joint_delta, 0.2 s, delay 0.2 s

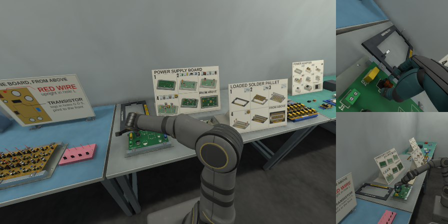R joints -148 -18 -112 104 -56 45 64, 503 185 48, 6 -1 -100, 100 -1 6, 11, tips 12 23 104, 13 56 106, 6 37 55. Torso joints 340. Base. Camera 24 136 528, 78 -21 -59, -26 -97 0

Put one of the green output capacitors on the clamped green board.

R642572570527602415381502t500498499i500502500m500500506 B500500500
